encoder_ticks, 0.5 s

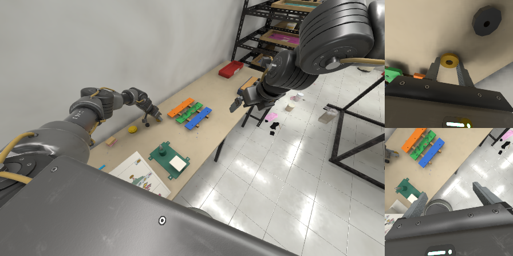R joints 117 15 -99 113 -70 -3 -24, 534 -43 401, 41 19 -89, 54 -84 7, 110. L joints 68 42 -103 47 -39 7 87, 648 487 20, 33 -8 -94, 25 97 0, 40. Torso joints 889. Base. Head 20 52. Camera 121 26 728, 58 21 -78, 34 -94 0
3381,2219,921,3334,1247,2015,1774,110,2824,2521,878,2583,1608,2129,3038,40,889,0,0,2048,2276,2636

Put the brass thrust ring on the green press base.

3380,2219,920,3333,1247,2015,1772,110,2892,2568,860,2683,1566,2103,3074,30,889,0,0,2048,2275,2636
